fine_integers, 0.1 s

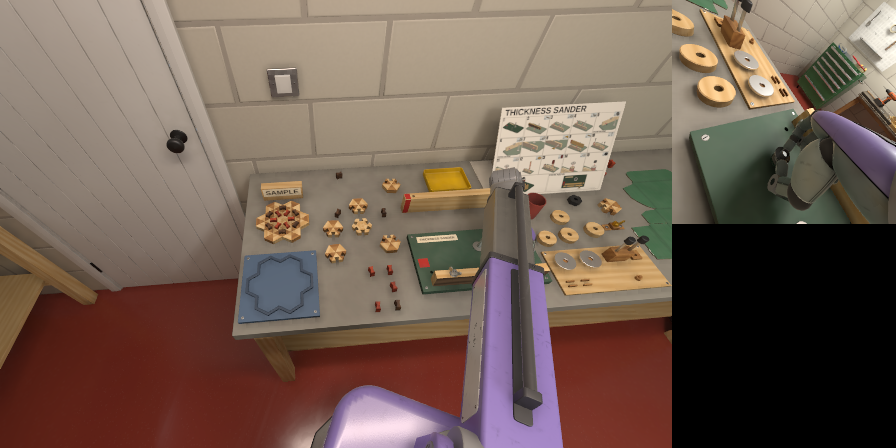R 692 -136 32, 0 0 -100, -57 -82 0, 0, tips 18 33 103, 19 62 104, 7 32 73, -8 28 66, -17 30 58. Base. Camera 26 196 831, 57 20 -80, 33 -94 0
69243,-13634,3205,-29937,9437,-15,0,1821,3253,10324,1875,6246,10406,679,3159,7289,-765,2832,6556,-1701,3028,5768,0,0,0

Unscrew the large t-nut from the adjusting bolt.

69213,-13693,2960,-31320,2189,0,48,1787,3383,10256,1945,5780,10252,678,3239,7141,-865,2832,6256,-1670,3125,5736,-3,-2,0
